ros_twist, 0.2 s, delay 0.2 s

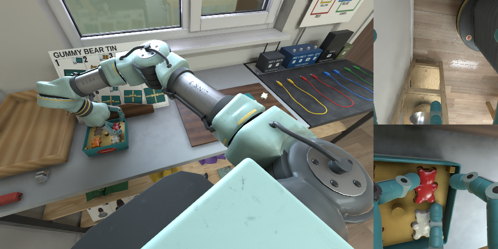R 572 -53 54, 11 -39 -91, -70 -68 20, 43, tips 0 -30 146, 24 14 145, -26 16 146. L 223 431 168, 0 0 -100, 30 -95 0, 142, tips 0 82 147, 71 -41 147, -71 -41 147. Base. Head -37 50. Camera 85 -44 526, 51 -39 -77, -61 -80 0

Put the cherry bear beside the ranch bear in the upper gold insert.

right_twist: {linear: {x: -0.003, y: 0.001, z: 0.026}, angular: {x: 0.00, y: 0.00, z: 0.00}}
right_gripper: {position: 0.049}
right_thumb: {thumb_x: 0.000, thumb_y: -0.005, thumb_z: 0.006}
right_index: {index_x: 0.000, index_y: 0.000, index_z: 0.000}
right_middle: {middle_x: 0.000, middle_y: 0.000, middle_z: 0.000}
left_twist: {linear: {x: 0.000, y: 0.000, z: 0.000}, angular: {x: 0.00, y: 0.00, z: 0.00}}
left_gripper: {position: 0.142}
left_thumb: {thumb_x: 0.000, thumb_y: 0.000, thumb_z: 0.000}
left_index: {index_x: 0.000, index_y: 0.000, index_z: 0.000}
left_middle: {middle_x: 0.000, middle_y: 0.000, middle_z: 0.000}
cmd_vel: {linear: {x: 0.000, y: 0.000}, angular: {z: 0.00}}
head: {pan: 0.00, tilt: 0.00}
